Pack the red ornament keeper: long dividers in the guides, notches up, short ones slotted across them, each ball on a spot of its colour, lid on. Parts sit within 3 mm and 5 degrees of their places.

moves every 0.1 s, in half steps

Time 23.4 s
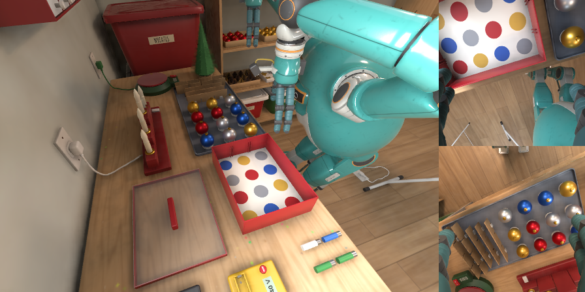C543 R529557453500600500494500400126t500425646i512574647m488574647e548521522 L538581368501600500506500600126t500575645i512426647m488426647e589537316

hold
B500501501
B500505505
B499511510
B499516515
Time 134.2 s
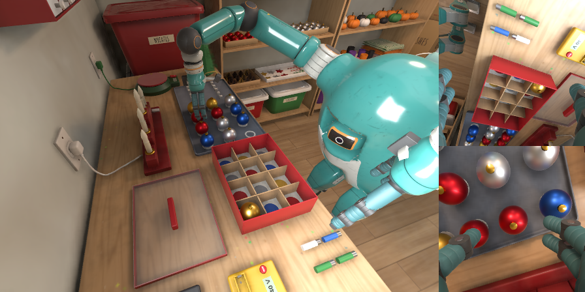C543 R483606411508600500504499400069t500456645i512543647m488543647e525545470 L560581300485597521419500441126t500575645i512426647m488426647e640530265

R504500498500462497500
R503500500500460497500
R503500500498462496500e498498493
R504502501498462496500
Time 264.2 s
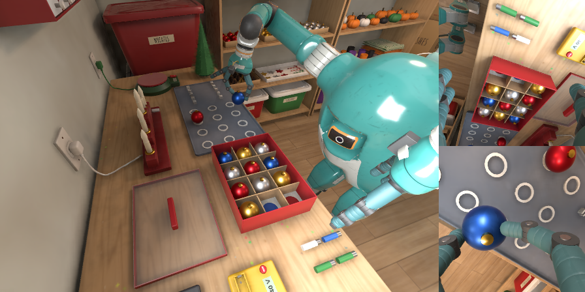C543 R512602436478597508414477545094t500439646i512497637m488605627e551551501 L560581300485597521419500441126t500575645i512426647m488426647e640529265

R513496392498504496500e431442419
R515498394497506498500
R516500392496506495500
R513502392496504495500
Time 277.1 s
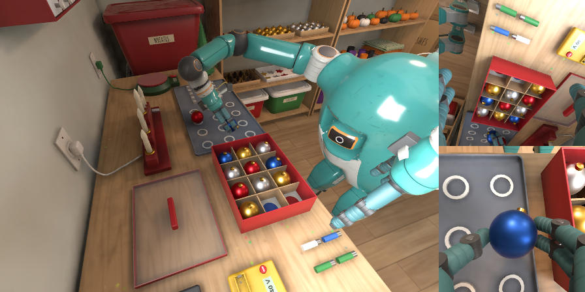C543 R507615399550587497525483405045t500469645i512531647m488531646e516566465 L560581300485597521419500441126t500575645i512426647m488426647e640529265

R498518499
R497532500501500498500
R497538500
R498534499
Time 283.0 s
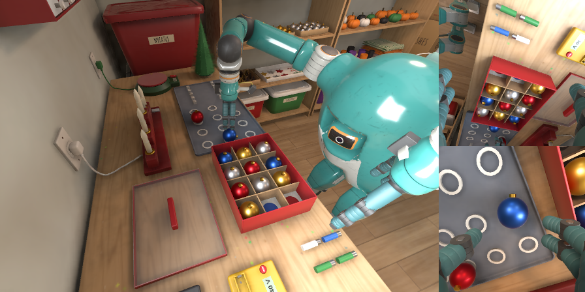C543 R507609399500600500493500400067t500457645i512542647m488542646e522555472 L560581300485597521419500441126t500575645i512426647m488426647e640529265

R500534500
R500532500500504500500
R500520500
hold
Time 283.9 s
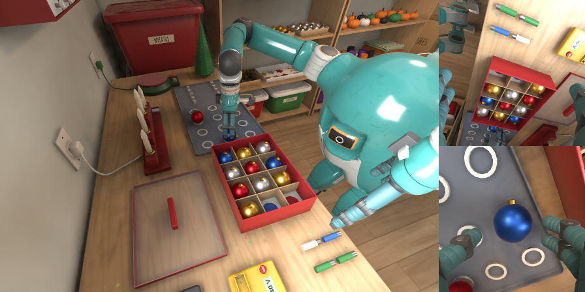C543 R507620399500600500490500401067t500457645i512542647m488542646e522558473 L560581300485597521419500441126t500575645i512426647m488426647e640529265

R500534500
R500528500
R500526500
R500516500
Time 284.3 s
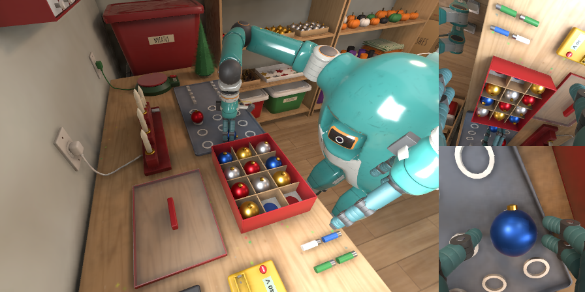C543 R507626399500600499490499401067t500457645i512542647m488542646e521561473 L560581300485597521419500441126t500575645i512426647m488426647e640529265

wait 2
Rt500504500i500496500m500496500
Rt500512500i500488500m500488500
Rt500512500m500488500
Rt500504500i500497500m500497500
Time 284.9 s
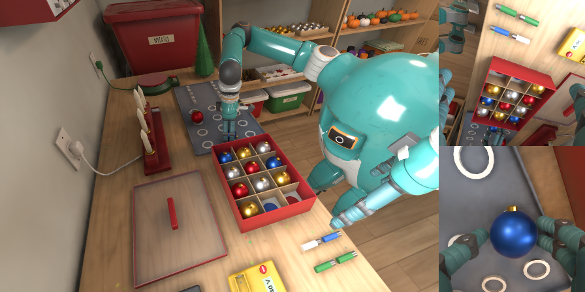C543 R507626399500600499490499401049t500466645i512533647m488533647e521561473 L560581300485597521419500441126t500575645i512426647m488426647e640529265

Rt500504499i500496499m500497499
Rt500507499i500495499m500495499
Rt500508498i500493498m500493499
Rt500508499i500494499
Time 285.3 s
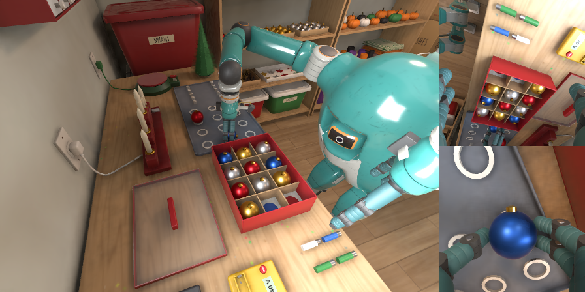C543 R507626399500600499490499401046t500468645i512531646m488531646e521561473 L560581300485597521419500441126t500575645i512426647m488426647e640529265

Ri500494499
hold
hold
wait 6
R500494500
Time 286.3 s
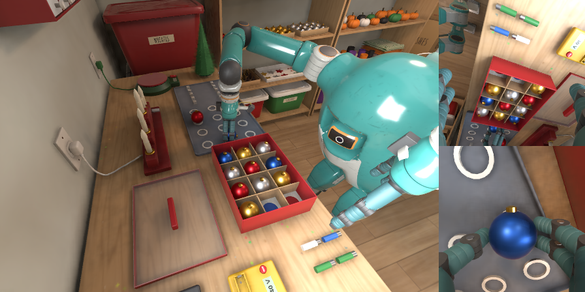C543 R507626399500600499490499401045t500469645i512531646m488531646e521561473 L560581300485597521419500441126t500575645i512426647m488426647e640529265

R500488500
R500482500
R500478500
R500466500
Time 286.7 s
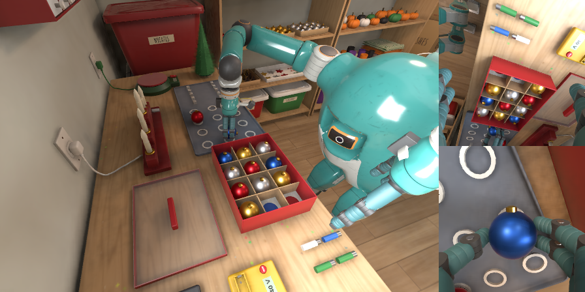C543 R507621399500600499490499401045t500469645i512531646m488531646e521560473 L560581300485597521419500441126t500575645i512426647m488426647e640529265

R500456500
R500458500
R500468500
R500484500
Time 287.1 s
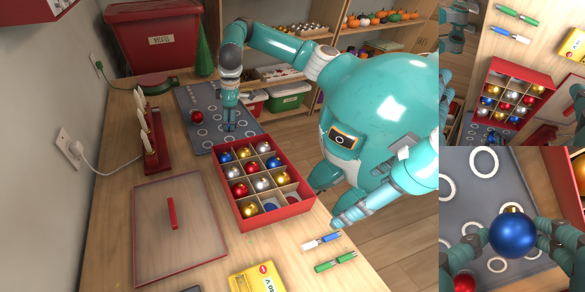C543 R508614399500600499490499401045t500469645i512531646m488531646e522557473 L560581300485597521419500441126t500575645i512426647m488426647e640529265

hold
hold
hold
R504478501
R508458503e507480500
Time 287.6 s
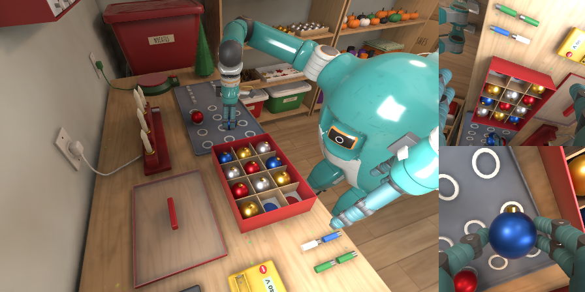C543 R508610399500600499490499401045t500469645i512531646m488531646e522556473 L560581300485597521419500441126t500575645i512426647m488426647e640529265

R514454505501500496500e509478504
R520466507498502489500e510484507
R517478508497502478500
R512490507496504469500
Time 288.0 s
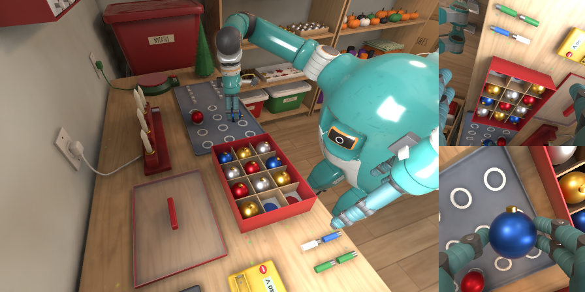C543 R511604400508600498489499401045t500469645i512531646m488531646e524553474 L560581300485597521419500441126t500575645i512426647m488426647e640529265

R511496506495504464500
R511498506493504462500
R512498507493504462500
R516500509493504462500
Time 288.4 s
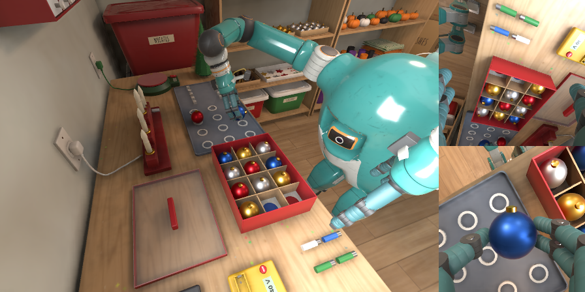C543 R515603402538592493485498401045t500469645i512531646m488531646e523557474 L560581300485597521419500441126t500575645i512426647m488426647e640529265

R518502509495502464500
R518502509495504464500
R518504509494504461500
R518506509493504462500
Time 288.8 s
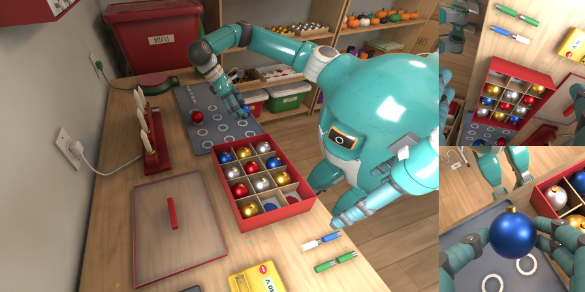C543 R519603404562578488482499402045t500469645i512531646m488531646e522561475 L560581300485597521419500441126t500575645i512426647m488426647e640529265

R517508508495504464500
R514508505495504464500e494520501
R511510506493504462500
R512514507494502465500
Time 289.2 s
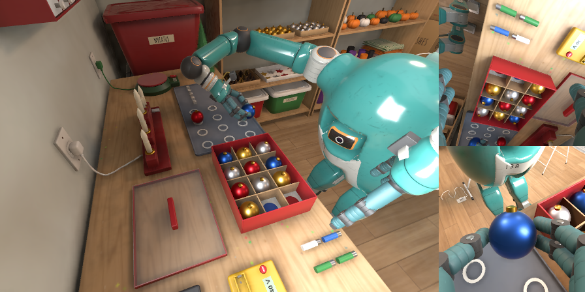C543 R523604405580558482479500402045t500469645i512531646m488531646e521566475 L560581300485597521419500441126t500575645i512426647m488426647e640529265

R518528509496502475500
R524542508500502487500
R518546506
R506540502t500508498i500495500m500494499
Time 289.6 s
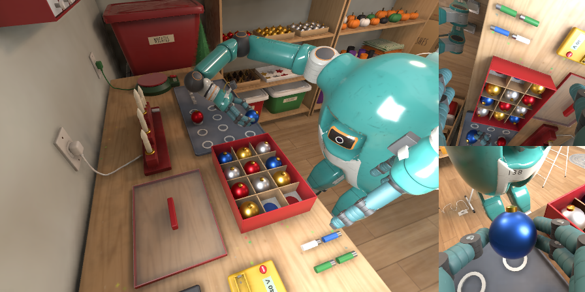C543 R527613406584550481478501402045t500469645i512531646m488531646e521572477 L560581300485597521419500441126t500575645i512426647m488426647e640529265

R500524500
R500508500
hold
hold
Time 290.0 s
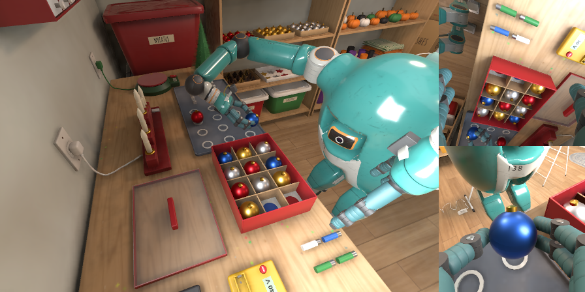C543 R527615406584551481478501402044t500469645i512531647m488531646e521573477 L560581300485597521419500441126t500575645i512426647m488426647e640529265

R500518500498500499500
R500536500
R499542502e496510495
R500536500
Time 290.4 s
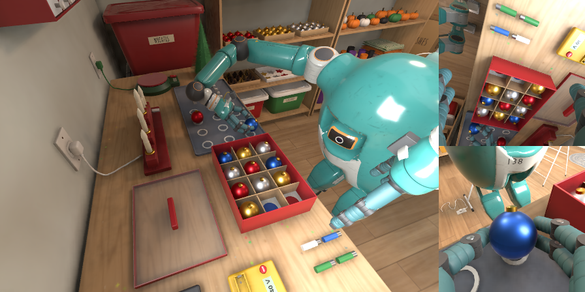C543 R527621406585550481478500402044t500469645i512531647m488531646e521575477 L560581300485597521419500441126t500575645i512426647m488426647e640529265

R500526500499500502500
R500520500
R500514500
R500512500
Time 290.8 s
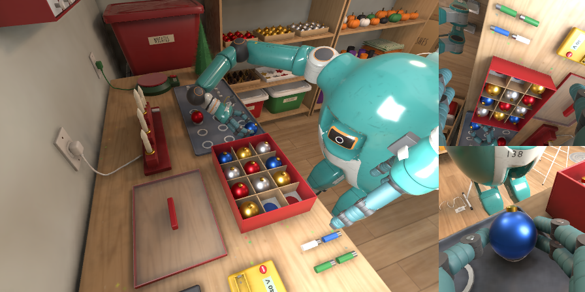C543 R527625406584550481478499402044t500469645i512531647m488531646e520577476 L560581300485597521419500441126t500575645i512426647m488426647e640529265

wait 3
Rt500504499i500497500m500497500
Rt500499500i500499500m500499500
Rt500498500i500501500m500501500
Rt500497500i500503500m500503500
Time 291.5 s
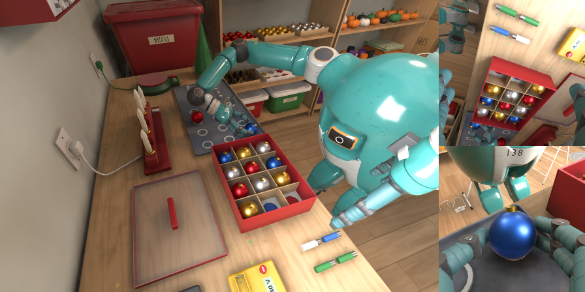C543 R527626406584550481478499402048t500467645i512532647m488532646e520577476 L560581300485597521419500441126t500575645i512426647m488426647e640529265

Rt500497500i500505500m500504500
Rt500492500i500508500m500508500
Rt500491500i500508500m500508500
hold
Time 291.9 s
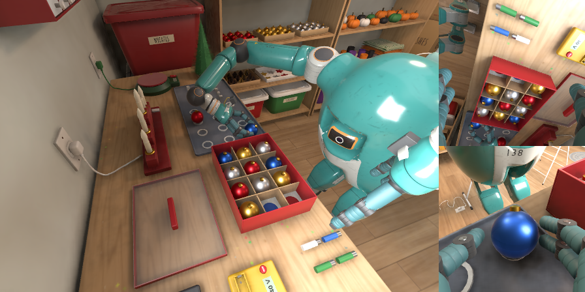C543 R527626406584550481478499402063t500459645i512540647m488540646e520577476 L560581300485597521419500441126t500575645i512426647m488426647e640529265

hold
hold
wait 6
R497498500
R490494503
